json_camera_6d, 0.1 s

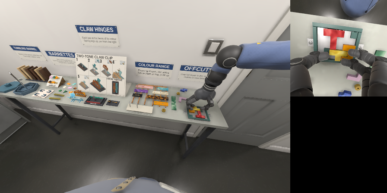R 346 81 661, -3 72 70, -99 -10 7, 41, tips 0 -37 162, 15 34 161, -15 17 160. Base. Camera 541, -1 -72 -69
{"arm": {"position": [0.346, 0.081, 0.661], "rotation": [-0.120, 0.689, -0.715, -0.992, -0.104, 0.067], "gripper": 0.041, "thumb": [0.000, -0.037, 0.162], "index": [0.015, 0.034, 0.161], "middle": [-0.015, 0.017, 0.160]}, "base": [0.000, 0.000, 0.000]}

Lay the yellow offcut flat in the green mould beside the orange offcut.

{"arm": {"position": [0.346, 0.082, 0.661], "rotation": [-0.120, 0.689, -0.715, -0.992, -0.103, 0.067], "gripper": 0.053, "thumb": [0.000, -0.040, 0.165], "index": [0.015, 0.038, 0.165], "middle": [-0.015, 0.034, 0.162]}, "base": [0.000, 0.000, 0.000]}
